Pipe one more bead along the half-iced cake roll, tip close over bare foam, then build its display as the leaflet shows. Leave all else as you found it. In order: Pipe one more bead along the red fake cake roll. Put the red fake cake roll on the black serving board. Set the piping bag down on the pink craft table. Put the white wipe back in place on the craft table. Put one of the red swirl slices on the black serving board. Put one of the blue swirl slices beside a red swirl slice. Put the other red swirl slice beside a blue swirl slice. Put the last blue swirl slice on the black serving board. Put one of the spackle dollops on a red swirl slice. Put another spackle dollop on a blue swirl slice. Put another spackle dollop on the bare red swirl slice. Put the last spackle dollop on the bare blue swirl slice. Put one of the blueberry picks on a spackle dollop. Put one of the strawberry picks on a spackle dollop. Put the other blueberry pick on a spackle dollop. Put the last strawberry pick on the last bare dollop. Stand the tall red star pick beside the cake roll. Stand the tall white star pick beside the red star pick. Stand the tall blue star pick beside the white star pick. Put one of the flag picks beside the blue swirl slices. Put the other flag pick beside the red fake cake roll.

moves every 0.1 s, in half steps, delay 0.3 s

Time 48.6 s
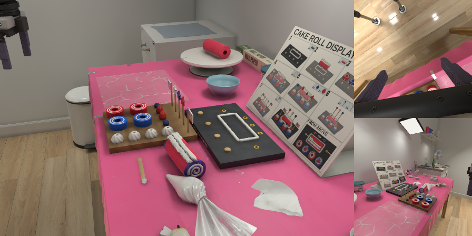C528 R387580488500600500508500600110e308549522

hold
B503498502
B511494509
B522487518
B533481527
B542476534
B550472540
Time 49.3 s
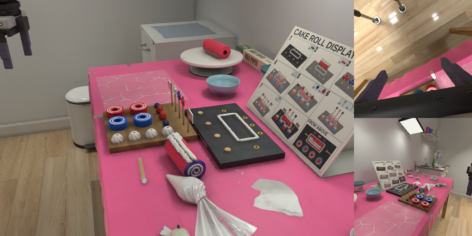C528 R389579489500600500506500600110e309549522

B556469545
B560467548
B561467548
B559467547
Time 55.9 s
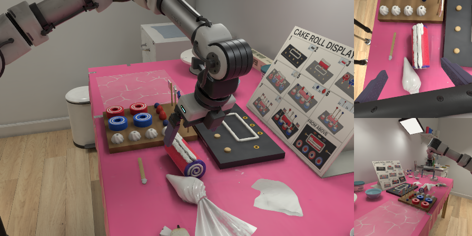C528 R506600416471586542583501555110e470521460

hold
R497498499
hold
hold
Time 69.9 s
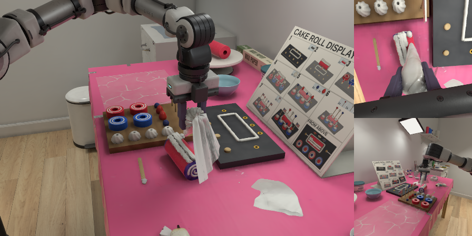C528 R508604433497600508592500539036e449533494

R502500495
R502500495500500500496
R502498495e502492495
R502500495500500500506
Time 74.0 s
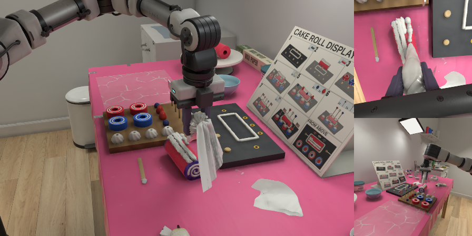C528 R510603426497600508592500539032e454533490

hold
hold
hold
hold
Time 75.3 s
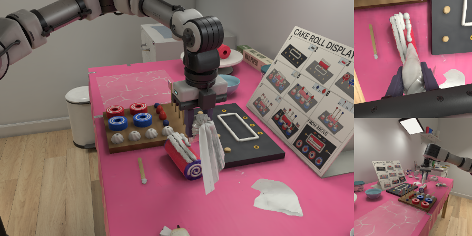C528 R512603423497600508592500539032e456533488

R502498495
R502498495
R502498495
R502500495
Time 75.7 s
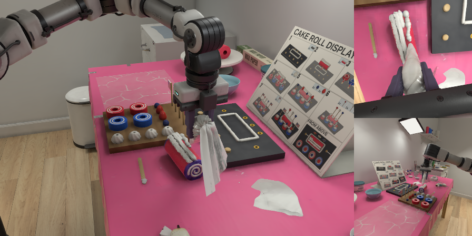C528 R512603422497600508592500539032e457533487

R502500495
R502500495
R502500495
R502500495
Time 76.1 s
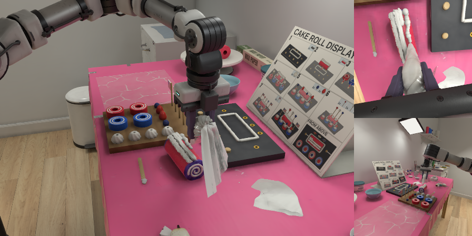C528 R513603421497600508592500539032e458533486

R502500493
R502498493
R502498495
R502500495
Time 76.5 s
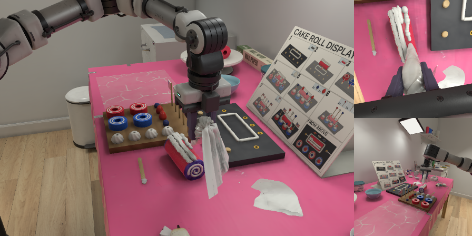C528 R513603420497600508592500539032e458533486

R502500495
R502500495
R502498495
R502500495
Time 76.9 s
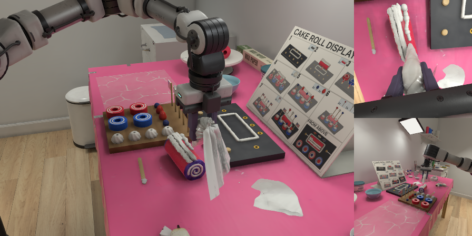C528 R513603419497600508592500539032e459533485

R502500495
hold
hold
hold
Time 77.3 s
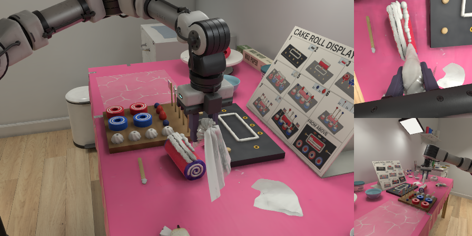C528 R514603418497600508592500539032e460534484

hold
R501500497
R505500496
R504500494
R502498495
R502498495
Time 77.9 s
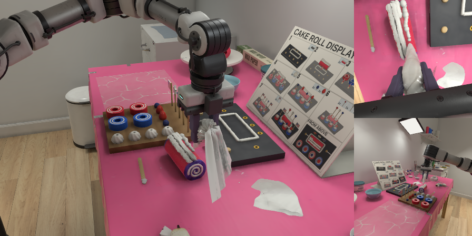C528 R514603417497600508592500539032e460534484

R502498495
R502500495
R502500493
R502500493
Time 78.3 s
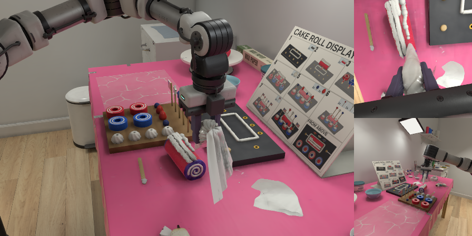C528 R515603416497600508592500539032e461534483

R502500495
R502500495e502494495
R502500495
R502498495
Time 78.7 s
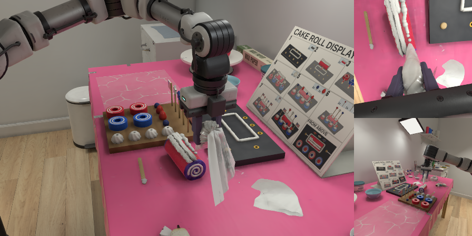C528 R515603415497600508592500539032e462534482

R502498495
R502500495
R502500493
R502500495
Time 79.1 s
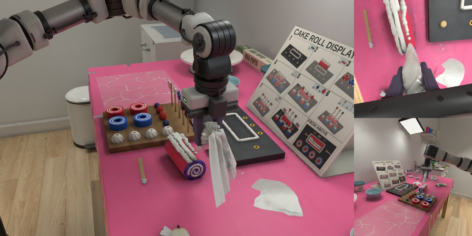C528 R516603414497600508592500539032e463534481

R502498495
R502500495
R502500493
R502500493
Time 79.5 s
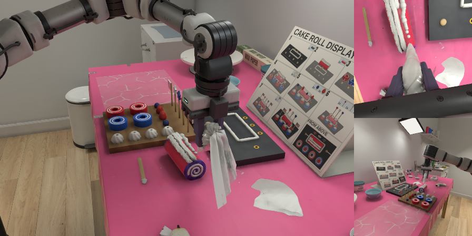C528 R517603413497600508592500539032e463534480

R502498495
R502500495
R502500495
hold
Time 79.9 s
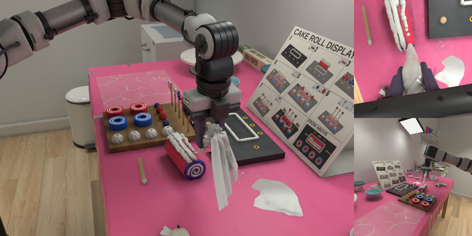C528 R517603412497600508592500539032e464534479

hold
hold
hold
R501500497
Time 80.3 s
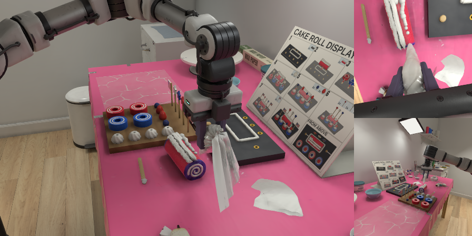C528 R517603411497600508592500539032e465534478

hold
R501498496
R501498497
R501498497
hold
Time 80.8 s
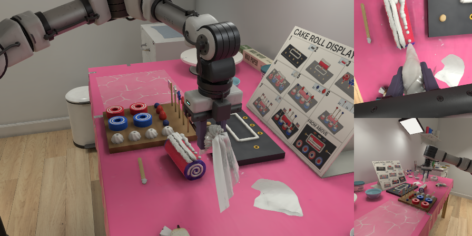C528 R517603411497600508592500539032e465534478

R499496498
R499490498
R497482499505498502500
R491476499511496507500
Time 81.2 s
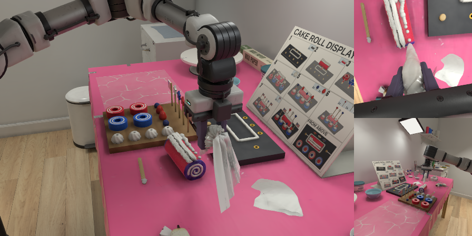C528 R518603410497600508592500539032e465534477

R476484492520492510500e517468458
R464496488530488513500
R458512485536488517500
R462522488535488519500
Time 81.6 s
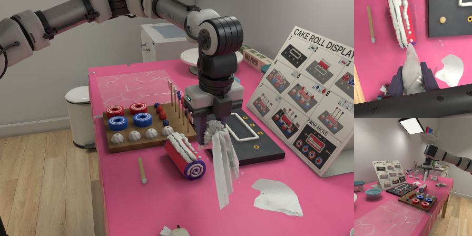C528 R516599410494599513591501540032e466532476

R469532492535486519500
R477538496534486517500
R480542499533488520500e533530433
R484544502533488522500e527520428
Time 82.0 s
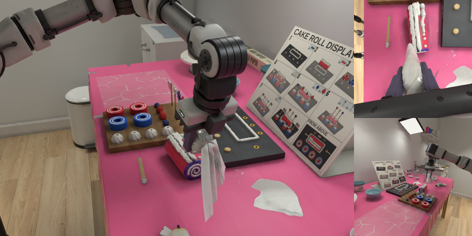C528 R509601407483593532588500547032e472529464

R488542502533488520500e525518423
R492540501530488519500e521520424
R494534500523490517500e516522439
R496524501517492513500e511518454
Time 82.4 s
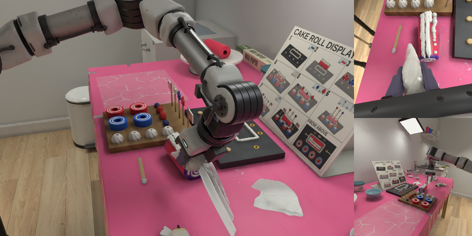C528 R505611407464578552583500556032e479534450

R498512501e506510475
R500504500
R500500500500500500500
hold
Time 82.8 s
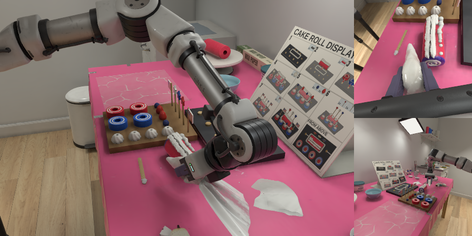C528 R504617407453565560579500562032e482538438

hold
hold
R502488499495502498500
R503474501489504493500
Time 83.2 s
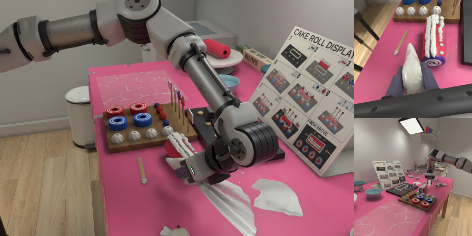C528 R504617407453564560579500562032e482539437

R506462500482508485500
R509460501474510482500
R512458504469512479500e469438560
R513458508467512480500
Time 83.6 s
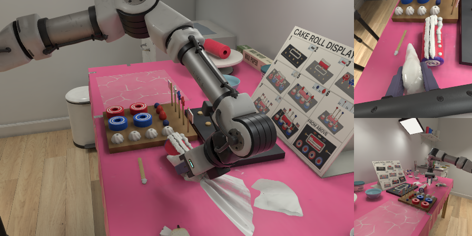C528 R504614407456569558580500560032e482536439

R515460512467514480500
R518466519467514480500e463492592
R522472526466514483500e463522605
R524476530466512483500e461532604
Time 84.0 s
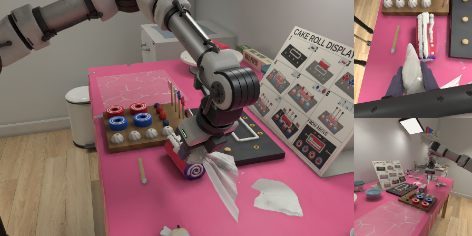C528 R506605408472585545585500553032e476525450

R526482531466512483500e456522590
R524486530467512484500e454514578
R520496525473510489500
R512506517480506492500
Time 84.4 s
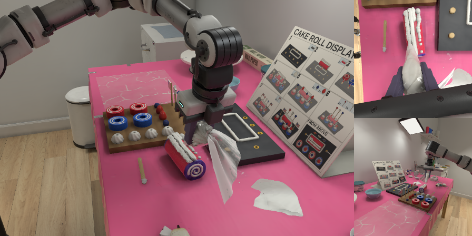C528 R511600414487596525589500545032e468526469

R506514506490504495500
R501516502
R500516500
R500514500
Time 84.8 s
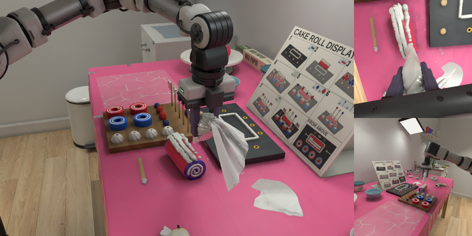C528 R514600418496600508592501539032e460530482

R499510498
hold
hold
R500500500500500500506
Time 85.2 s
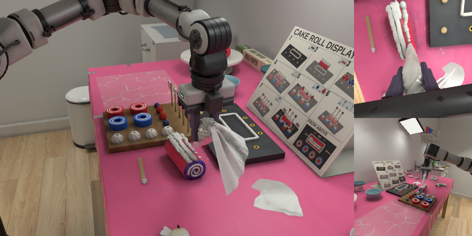C528 R514603418497600508592500538032e460532483

hold
hold
R500498500500500500506
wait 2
R502500499
